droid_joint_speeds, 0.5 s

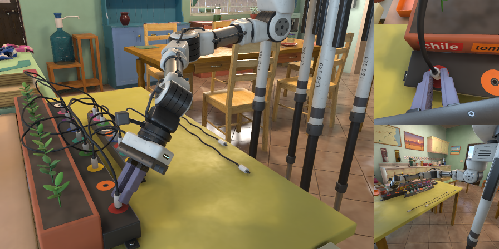R joints 6 83 -97 67 50 -54 60, 934 346 65, 64 21 -74, 30 -95 -1, 14. Torso joints 675. Base. Camera 1079 862 434, -46 -80 -38, -87 49 1

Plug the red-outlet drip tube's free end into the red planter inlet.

[-0.01, 0.00, -0.05, -0.02, 0.01, 0.04, 0.02, 1.00, -0.004, 0.000, 0.000, 0.000]
